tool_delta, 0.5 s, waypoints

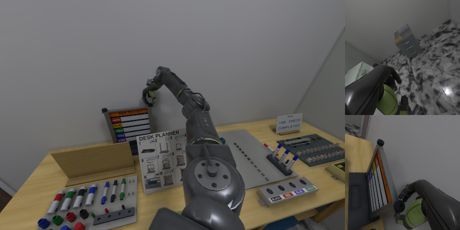R -145 351 718, 1 100 0, -87 1 50, 35, tips 15 22 125, 23 72 125, 7 71 126, -10 41 66, -21 39 60. L -683 328 -408, 3 100 1, 90 -4 43, 19, tips 17 -23 106, 17 -71 108, 6 -44 74, -10 -40 66, -21 -39 60. Base. Head -66 31. Camera 679, 0 52 85, 100 0 0

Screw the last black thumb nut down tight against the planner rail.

R499500500500500500483t501514498i500492500m499490498r500500500l500500499 L500500500500500500501t500500500i500500500m500500499r500499499l500500500 B500500500 E501500
